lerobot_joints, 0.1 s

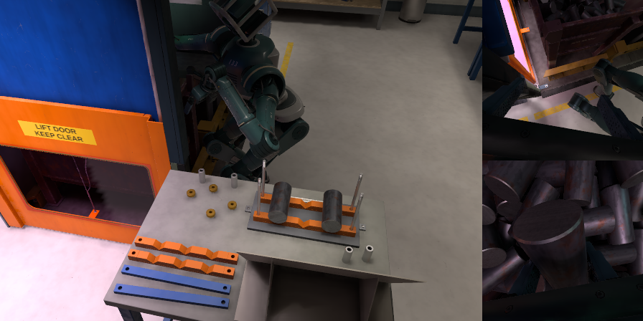R joints 83 41 -117 60 92 -47 46, 602 -372 529, 25 -5 -97, -37 -93 -4, 61. L joints 66 65 -21 129 114 -100 3, 331 213 905, 23 -47 -85, -90 -44 0, 110. Torso joints 141. Base. Camera 637 1424 1725, -27 -69 -67, -93 38 -1
{"right_j1.pos": 83.3, "right_j2.pos": 41.0, "right_j3.pos": -117.4, "right_j4.pos": 60.4, "right_j5.pos": 92.0, "right_j6.pos": -47.4, "right_j7.pos": 45.6, "right_grip.pos": 56, "left_j1.pos": 65.8, "left_j2.pos": 65.5, "left_j3.pos": -21.0, "left_j4.pos": 129.4, "left_j5.pos": 113.5, "left_j6.pos": -99.7, "left_j7.pos": 3.0, "left_grip.pos": 100, "t1.pos": 140.8, "forward.pos": 0.0, "left.pos": 0.0, "turn_left.pos": 0.0}

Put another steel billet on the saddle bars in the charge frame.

{"right_j1.pos": 85.1, "right_j2.pos": 42.1, "right_j3.pos": -117.5, "right_j4.pos": 62.5, "right_j5.pos": 91.1, "right_j6.pos": -48.0, "right_j7.pos": 46.7, "right_grip.pos": 46, "left_j1.pos": 65.1, "left_j2.pos": 66.2, "left_j3.pos": -20.4, "left_j4.pos": 129.9, "left_j5.pos": 113.9, "left_j6.pos": -99.2, "left_j7.pos": 2.6, "left_grip.pos": 100, "t1.pos": 141.9, "forward.pos": -0.1, "left.pos": 0.1, "turn_left.pos": 0.0}
